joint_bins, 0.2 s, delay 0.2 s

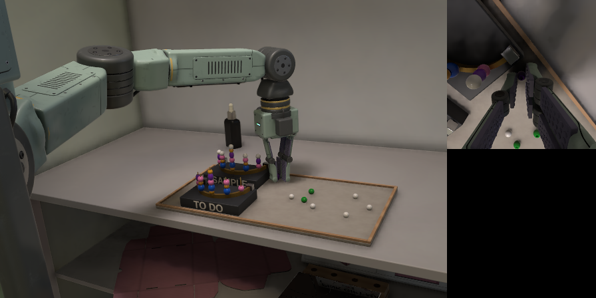R joints -10 96 101 58 79 84 -85, 853 -211 26, 0 0 -100, 61 -80 0, 11. Torso joints 483. Base. Camera -147 -409 431, 90 29 -32, 28 -96 -8

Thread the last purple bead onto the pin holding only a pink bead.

120 137 122 142 124 134 143 18 128 128 128 128
